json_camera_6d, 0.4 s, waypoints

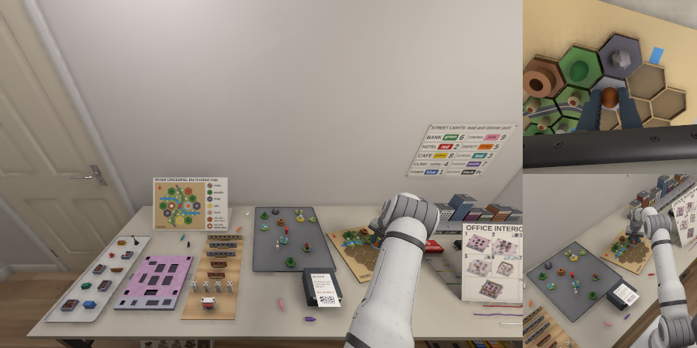R 575 346 868, 0 87 50, 53 42 -74, 20. Base. Camera 770, 0 -87 -50
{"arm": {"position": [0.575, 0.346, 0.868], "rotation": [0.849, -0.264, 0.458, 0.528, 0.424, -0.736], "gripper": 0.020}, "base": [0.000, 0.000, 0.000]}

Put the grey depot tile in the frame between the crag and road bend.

{"arm": {"position": [0.575, 0.347, 0.869], "rotation": [0.849, -0.265, 0.457, 0.528, 0.425, -0.735], "gripper": 0.035}, "base": [0.000, 0.000, 0.000]}
